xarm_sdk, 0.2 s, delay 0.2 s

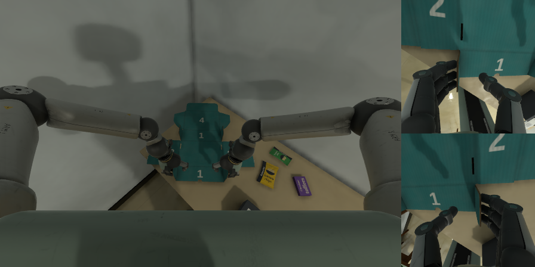R 369 -108 70, 0 17 -99, -3 -98 -17, 40, tips 0 -30 144, 23 29 147, 0 28 146, -23 28 146. L 374 110 72, -1 -18 -98, -2 -98 18, 41, tips 0 30 145, 23 -28 146, 0 -28 146, -23 -28 147. Base. Head 0 57. Camera 125 0 774, 54 0 -84, 0 -100 0
right.set_servo_cartesian([368.7, -107.9, 69.9, -170.1, 0.1, -1.8])
right.set_gripper_position(272)
right.move_thumb(0.0, -29.7, 144.4)
right.move_index(23.0, 28.7, 146.8)
right.move_middle(0.0, 28.4, 146.4)
right.move_ring(-23.0, 28.3, 146.4)
left.set_servo_cartesian([374.3, 110.4, 71.9, 169.7, 0.2, -1.4])
left.set_gripper_position(273)
left.move_thumb(0.0, 30.2, 144.7)
left.move_index(23.0, -28.4, 146.2)
left.move_middle(0.0, -28.1, 146.1)
left.move_ring(-23.0, -28.1, 146.6)
base.move(0.0, 0.0, 0.0)
head.move(0.0, 57.0)

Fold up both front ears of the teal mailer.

right.set_servo_cartesian([370.3, -59.5, 51.6, -154.5, 0.3, -1.7])
right.set_gripper_position(268)
right.move_thumb(0.0, -30.1, 144.0)
right.move_index(23.0, 27.1, 146.8)
right.move_middle(0.0, 27.4, 146.4)
right.move_ring(-23.0, 27.4, 146.4)
left.set_servo_cartesian([372.9, 63.9, 52.8, 154.1, 0.4, -1.5])
left.set_gripper_position(270)
left.move_index(23.0, -27.3, 146.1)
left.move_middle(0.0, -28.0, 147.1)
left.move_ring(-23.0, -26.9, 146.5)
base.move(0.1, 0.0, 0.0)
